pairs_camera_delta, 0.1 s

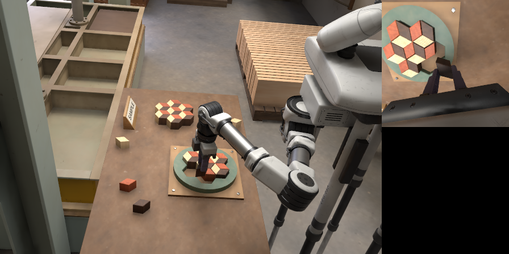R 41 134 1332, -10 80 59, 23 59 -77, 30. Base. Camera 1020, 9 -80 -59

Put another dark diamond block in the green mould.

position x=+25 y=+7 z=+19 rotation rx=-0.4 ry=+7.5 rz=+5.1 grip=-30 | base forward=+0 left=+0 turn_left=+0.0
